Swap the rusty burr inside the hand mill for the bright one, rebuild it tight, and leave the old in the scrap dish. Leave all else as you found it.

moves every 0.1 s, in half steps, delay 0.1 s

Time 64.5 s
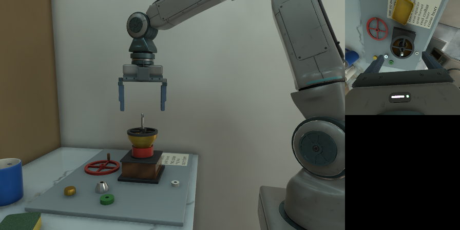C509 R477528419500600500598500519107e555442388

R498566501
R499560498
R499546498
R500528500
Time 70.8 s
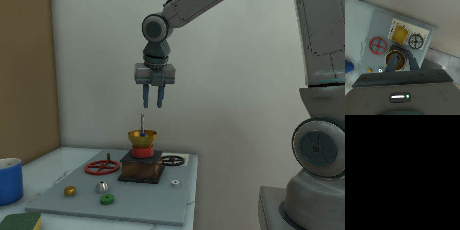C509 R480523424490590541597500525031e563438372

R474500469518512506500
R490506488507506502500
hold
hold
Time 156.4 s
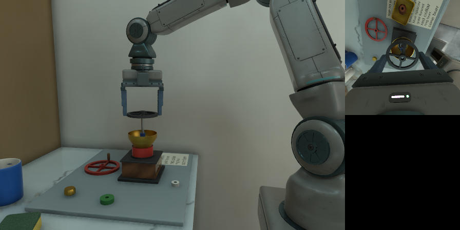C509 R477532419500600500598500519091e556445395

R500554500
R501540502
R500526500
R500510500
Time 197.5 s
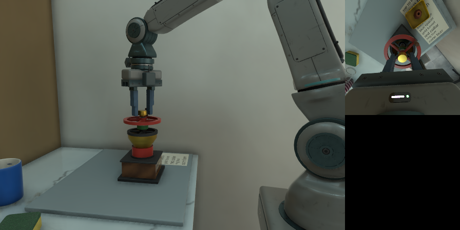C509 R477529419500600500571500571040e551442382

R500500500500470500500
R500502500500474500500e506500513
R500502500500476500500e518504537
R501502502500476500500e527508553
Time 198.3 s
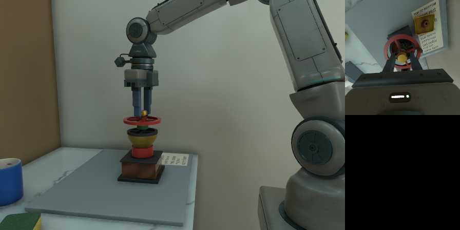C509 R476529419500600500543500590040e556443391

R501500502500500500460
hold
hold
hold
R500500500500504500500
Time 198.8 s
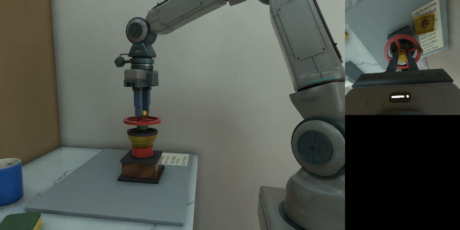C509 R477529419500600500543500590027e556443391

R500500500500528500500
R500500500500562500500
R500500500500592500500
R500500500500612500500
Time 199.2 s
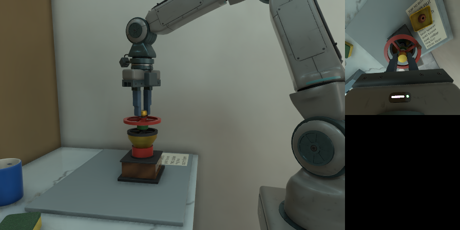C509 R477529419500600500575500567027e555443389

R500500500500622500500
R500500500500624500500
R500500500500624500500
R501500502498624501500
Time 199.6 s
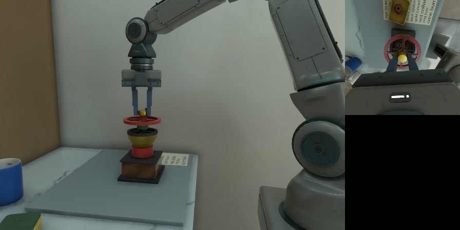C509 R477529419500600500599500485027e553443386

R501500502500624500500
R501500502500624500500
R501500502500626500500
R500500500500626500500
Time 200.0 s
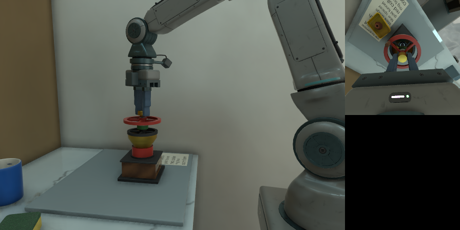C509 R477529419500600500550500414027e552442383

R500500500500624500500
R500500500500624500500
R501500502500624500500
R501500502500624500500
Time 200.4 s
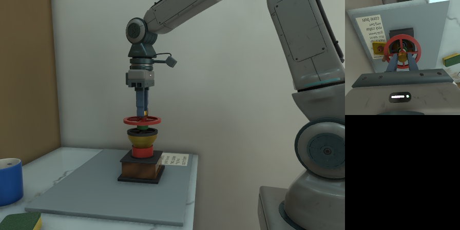C509 R477529419500600500464500407027e550442381

R501500502500624500500
R501500502500626500500
R500500503500626500500e497500497
R500500503500624500500
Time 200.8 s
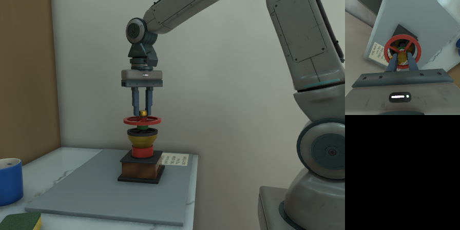C509 R477529419500600500405500470027e549442379

R500500503500624500500
R500500503500624500500
R500500503500624500500
R500500503500624500500
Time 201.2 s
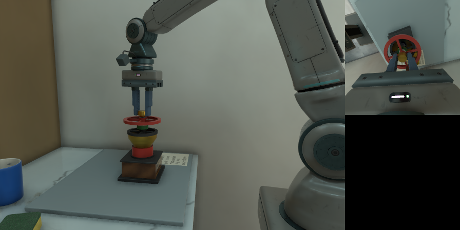C509 R477529419500600500411500545027e548442378

R500500503500626500500
R500500503500626500500
R500500503501624502500
R500500503500622500500
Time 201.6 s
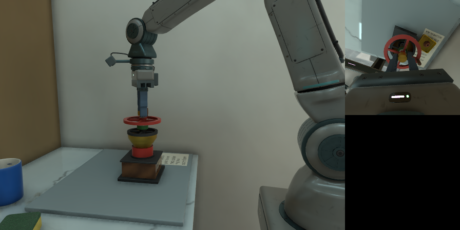C509 R477529419500600500491500600027e547442375

R500500503500594500500
R500500503500556500500
R500500503501532502500
R500500503501526502500
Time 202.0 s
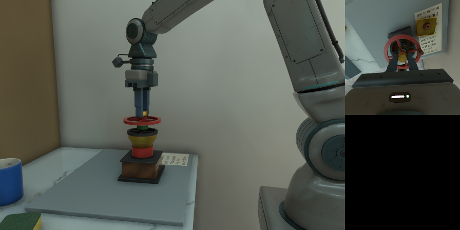C509 R477529419500600500537500593027e546442374

R500500503500526500500e484504475
R500500503500526500500e467508455
R500500503500522500500e467508452
hold
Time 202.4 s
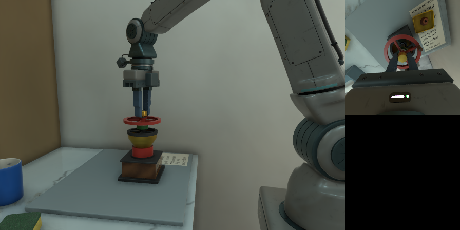C509 R477529419500600499555500584027e541443367

R500498503
hold
hold
R500498503500500500513
hold
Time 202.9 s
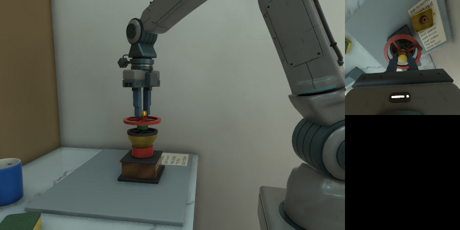C509 R477529419500600499556500583027e540443366

hold
hold
R500502497500484500500
R502502499500452500500
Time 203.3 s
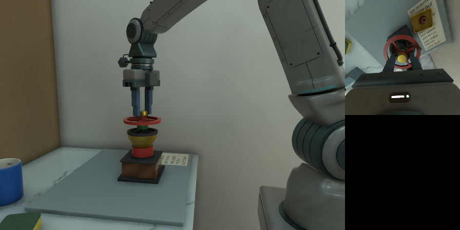C509 R477529420500600499556500583040e540443366

R500500500500418500500
R500498500500394500500
R500498500501382502500
R500500500500376500500
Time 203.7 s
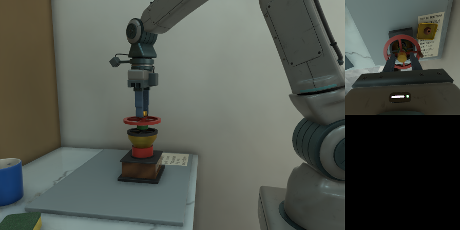C509 R477529420500600500497500600040e543443369

R500500500502376499500
R498500501500376500500
R500500500500376500500
R500500500500376500500
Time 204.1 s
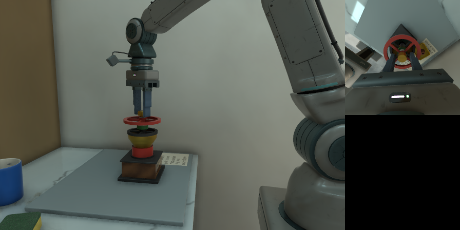C509 R476529419500600500428500569040e544442371

R500500500500376500500
R500500500500374500500
R502500499500374500500
R502500499500376500500
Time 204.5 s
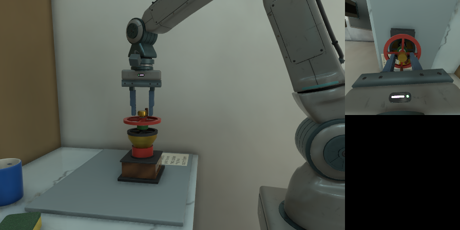C509 R477529419500600500403500476040e546442374

R500500500502376499500
R500500500502376499500
R500500500500376500500
R500500500500376500500
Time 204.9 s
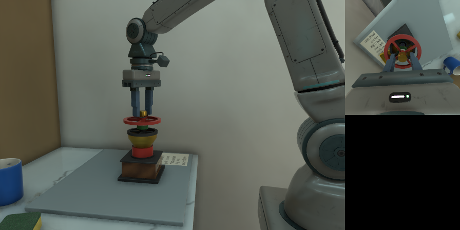C509 R477529419500600500458500409040e547442376

R500500500500376500500
R499500498502376499500
R500500500502376499500
R500500500500376500500
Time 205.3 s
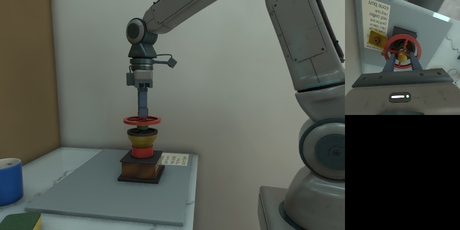C509 R477529419500600500544500410040e549442378

R500500500500376500500
R500500500500376500500
R500500500500374500500
R500500500500374500500
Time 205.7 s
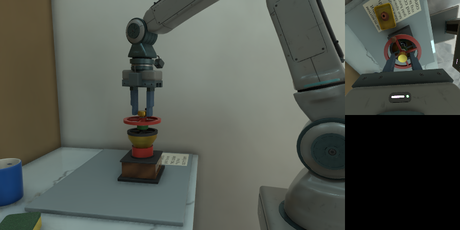C509 R477529419500600500598500478040e550442380

R500500500500376500500
R502500499502376499500
R500500500502394499500
R500500500500430500500
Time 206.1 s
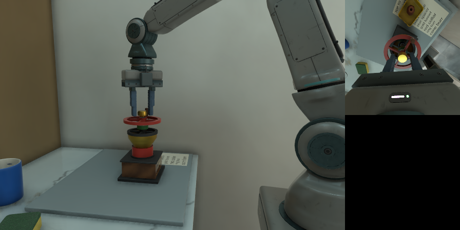C509 R477529419500600500578500562040e551442382

R500500500498460501500
R501500502500472500500
R500500500500474500500e511502519
R500502500500474500500e522506544
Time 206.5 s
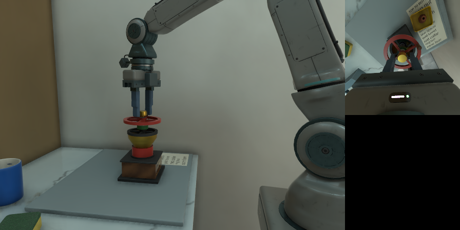C509 R477529419500600500556500583040e552442384

R501500502500476500500e528510555
hold
R499498498500494500500
hold
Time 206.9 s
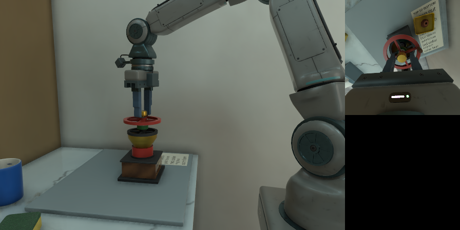C509 R477529419500600500544500590040e555444391

hold
R500500500498502501460
hold
R501500502500500500500
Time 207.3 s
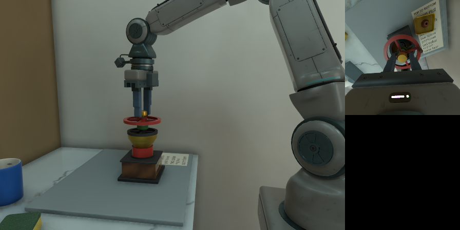C509 R477529419500600500544500590027e555443391

hold
R500500500500506500500
R500500500500534500500
R500500500500568500500
R500500500500598500500
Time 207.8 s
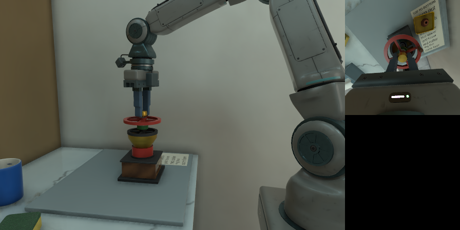C509 R477529419500600500558500582026e555443390

R501500502500614500500
R501500502500622500500
R501500502500624500500
R501500502500624500500
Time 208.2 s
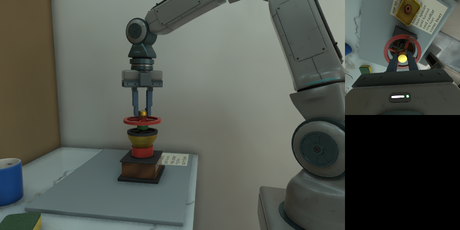C509 R477529419500600500599500514026e553443386

R500500500500624500500
R501500502500624500500
R501500502500626500500
R501500502500626500500
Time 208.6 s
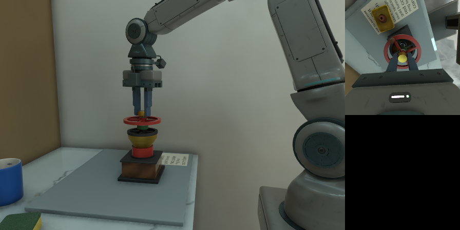C509 R477529419500600500573500432026e552442383

R501500502500624500500
R501500502500624500500e499498496
R501500502501624502500
R501500502501624502500
